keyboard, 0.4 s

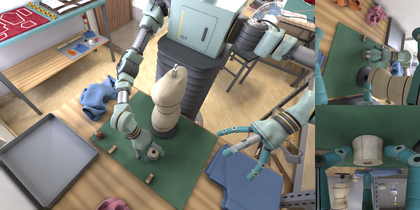R 30 723 239, 57 78 -26, 72 -31 62, 67, tips 0 -41 147, 36 21 147, -37 21 147. L 255 459 153, -71 64 -31, -58 -77 -25, 142, tips 0 88 143, 76 -43 144, -76 -43 144. Base. Camera 767, 5 82 58, 100 -6 0

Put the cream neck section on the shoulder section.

R> x15 thumb 0 6 0 index -2 -2 0 middle 6 -3 0
